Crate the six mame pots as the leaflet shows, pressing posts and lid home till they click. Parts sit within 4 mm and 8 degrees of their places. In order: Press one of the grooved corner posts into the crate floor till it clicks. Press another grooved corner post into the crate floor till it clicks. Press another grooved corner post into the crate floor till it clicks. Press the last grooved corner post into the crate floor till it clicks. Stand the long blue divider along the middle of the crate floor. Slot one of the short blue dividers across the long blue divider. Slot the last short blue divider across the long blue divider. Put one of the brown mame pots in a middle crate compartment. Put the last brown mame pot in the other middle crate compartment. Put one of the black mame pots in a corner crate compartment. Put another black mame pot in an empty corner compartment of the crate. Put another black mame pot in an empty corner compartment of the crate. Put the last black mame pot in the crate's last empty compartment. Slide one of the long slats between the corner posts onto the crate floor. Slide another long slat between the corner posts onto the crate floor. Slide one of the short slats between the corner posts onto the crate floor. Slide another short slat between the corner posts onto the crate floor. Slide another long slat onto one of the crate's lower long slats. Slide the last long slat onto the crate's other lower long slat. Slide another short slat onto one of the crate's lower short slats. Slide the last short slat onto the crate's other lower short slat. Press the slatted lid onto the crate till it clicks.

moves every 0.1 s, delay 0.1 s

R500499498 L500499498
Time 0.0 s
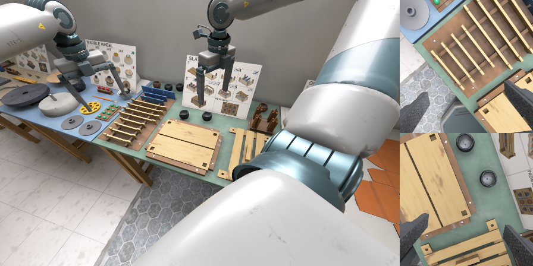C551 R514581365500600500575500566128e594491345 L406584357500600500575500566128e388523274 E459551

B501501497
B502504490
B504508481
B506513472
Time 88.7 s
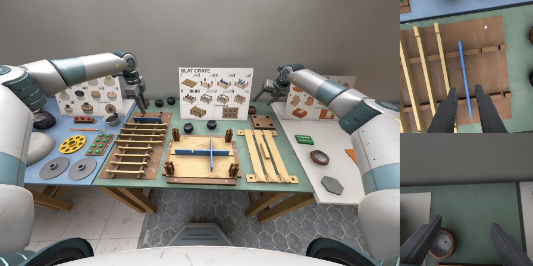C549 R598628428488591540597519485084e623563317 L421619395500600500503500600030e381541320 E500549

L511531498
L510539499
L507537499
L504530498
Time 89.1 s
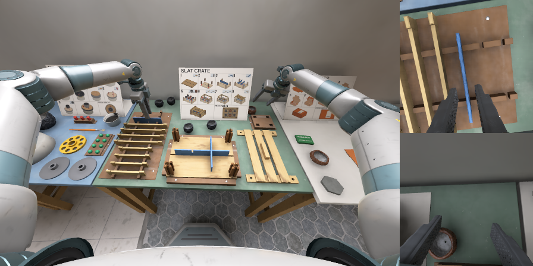C549 R598628428488591540597519485084e623563317 L424629395500600500503500600030e383545321 E500549

L502518498
hold
hold
hold
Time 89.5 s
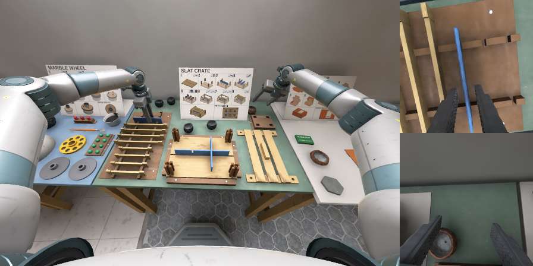C549 R598628428488591540597519485084e623563317 L425636395500600500503500600030e384549322 E500549

L499499499500500500470
hold
hold
L500499499
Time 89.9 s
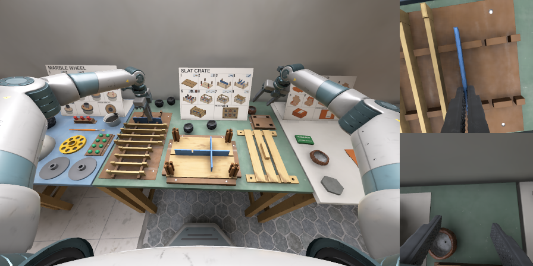C549 R598628428488591540597519485084e623563317 L425636395500600500503500600005e384549322 E500549

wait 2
L500487499
L500474498
L503457495500502500500
L508445491500505500500
L516441483500511500500
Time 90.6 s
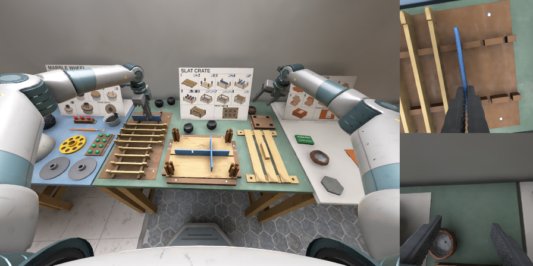C549 R598628428488591540597519485084e623563317 L425630394500600500503500600005e383546321 E500549

L524444475500517500500
L530454467499521500500
L533464464499523500500e500479497
L535474462499524500500
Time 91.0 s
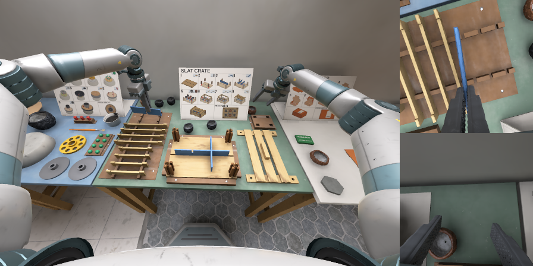C549 R598628428488591540597519485084e623563317 L432612388500600501519499598005e381537319 E500549

L536480462499525499500
L537486462499525499500
L536489462499525499500
L536493462499525500500
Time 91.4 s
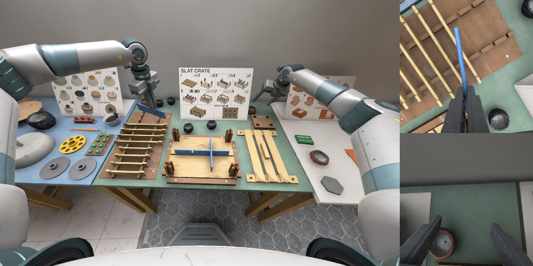C549 R598628428488591540597519485084e623563317 L444604376500600501545499589005e380532318 E500549

L536494462499525500500
L536497462499525500500
L535498462499525500500e514496508
L536500462500525500500
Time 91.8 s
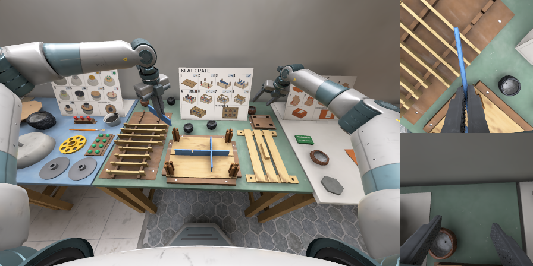C549 R598628428488591540597519485084e623563317 L456603364500600500568500573005e383530320 E500549

L536500463500525500500
L536501462499524499500
L536503462499525499500
L535504462499525499500
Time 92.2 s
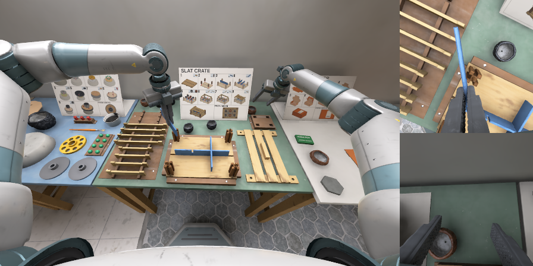C549 R598628428488591540597519485084e623563317 L467603353499600500586500551005e388529323 E500549

L535506462500525500500
L535509463500524500500
L535513463500524500500e531507515
L534520465499523499500e530509514
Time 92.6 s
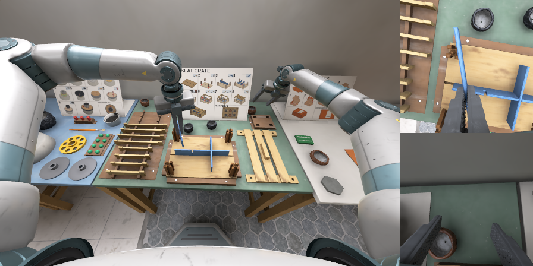C549 R598628428488591540597519485084e623563317 L479605341500600500597500525005e396530327 E500549

L530525467499521499500e529513513
L521527476500516499500e523517510
L512525485500509500500
L505518493
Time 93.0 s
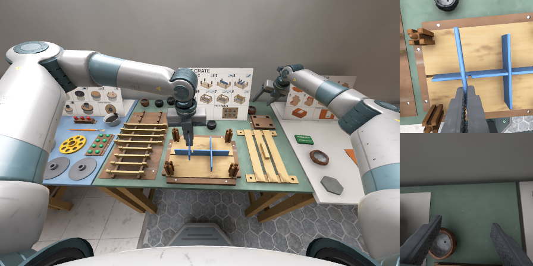C549 R598628428488591540597519485084e622563317 L489612331500600500600500502005e405533331 E500549

hold
L500503498
hold
hold
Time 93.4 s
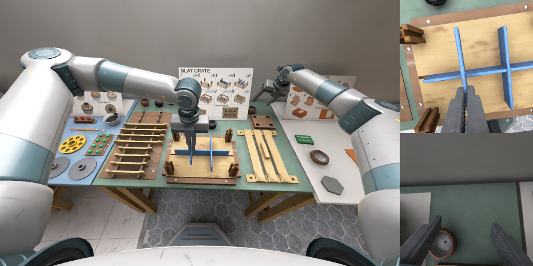C549 R598628428488591540597519485084e623563317 L491617329500600499600500498005e407536332 E500549

hold
hold
hold
L498499499
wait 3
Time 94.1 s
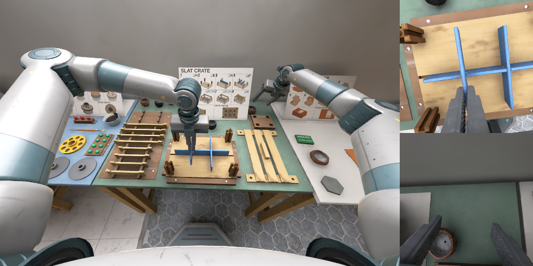C549 R598628428488591540597519485084e623563317 L491617329500600499600500498005e407536332 E500549

L498504499501501500500
L498508499
L498511499
L499512499
L499515499
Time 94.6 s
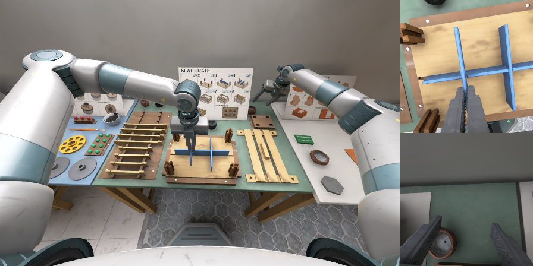C549 R598628428488591540597519485084e623563317 L490619329500600500600500497005e407538332 E500549

L499520499
L499522499
L499522499
L499517499
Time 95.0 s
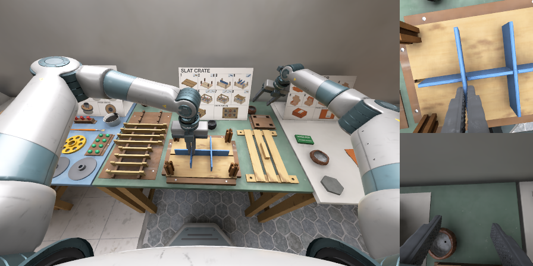C549 R598628428488591540597519485084e623563317 L490625329499600500600501497005e407542333 E500549

L499513498
hold
L499503499
hold
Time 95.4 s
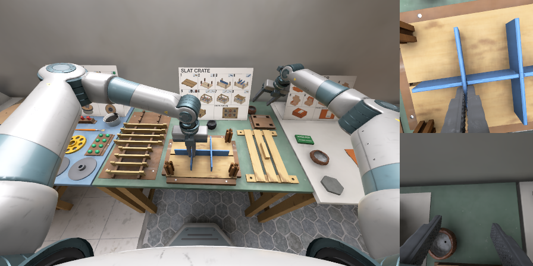C549 R598628428488591540597519485084e623563317 L490630329500600500600500497005e408545333 E500549

hold
L499500499500501500525
hold
hold
hold
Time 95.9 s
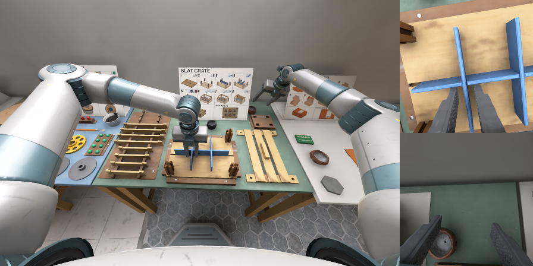C549 R598628428488591540597519485084e623563317 L490630329500600500600500497030e408546333 E500549

R499497498500502501500 L500493499
R498496497500505503500 L500483499
R497495496499510505500 L497468502501499500500
R496496495498514506500 L492455508502498500500
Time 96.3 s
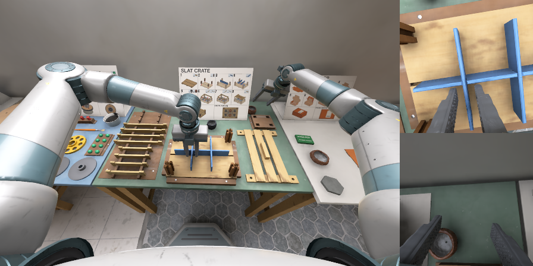C549 R598628428488591540596521482084e623563317 L491628329499600500600501497030e408544333 E500549

R495496495497518508500 L484450519503497500500e483466491
R494496494496520509500 L474453531504495501500e476468488
R494497494496521510485 L466463542505493501540e473475486
R494498494496522510500 L460473549506492502540
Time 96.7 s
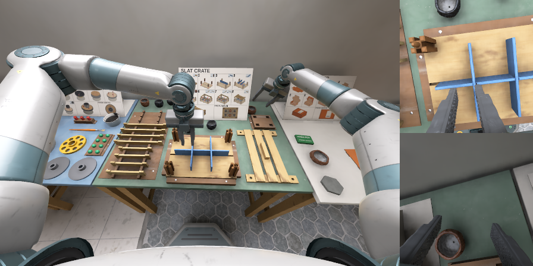C549 R597627427488591539588528462084e623563316 L485613336499600504600501500031e403535331 E500549

R494498494496522510500 L457483554507491502539
R494498494496522510500 L455489556508490502500
R494498494496521510500 L455494556509490503500
R494498493496521510500 L454497556509490503500
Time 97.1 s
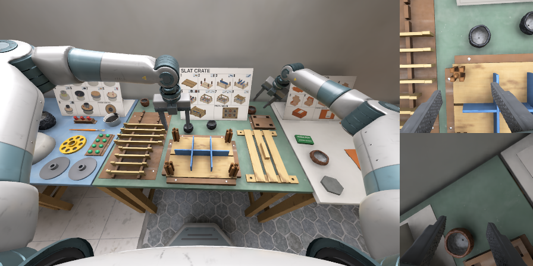C549 R595627425487591538572535440069e624563316 L472607354497599511599502511084e393531326 E500549

R495498493496522510500 L454498556509491503500
R495498494496522510500 L454499557509491503500e487501493
R495498494496522510500 L454499557509491503500
R494498494496521510500 L454499557509490502500
